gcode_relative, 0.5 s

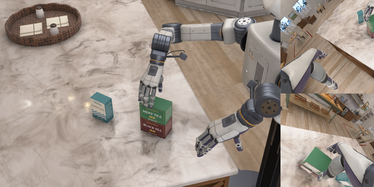R 533 -55 1100, 0 0 -100, 63 78 0, 95, tips 15 -8 124, 21 102 126, 4 102 126, -13 102 121, -28 102 104. L 460 400 1251, 0 0 -100, -96 29 0, 96, tips 15 12 123, 21 -106 124, 4 -106 125, -13 -107 122, -28 -104 102. Camera 833 1087 2072, -16 -76 -63, -97 24 -4

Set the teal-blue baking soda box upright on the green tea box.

T1 G91 G1 X79.7 Y-56.2 Z6.3 A0.0 B0.0 C-2.3 S95.1
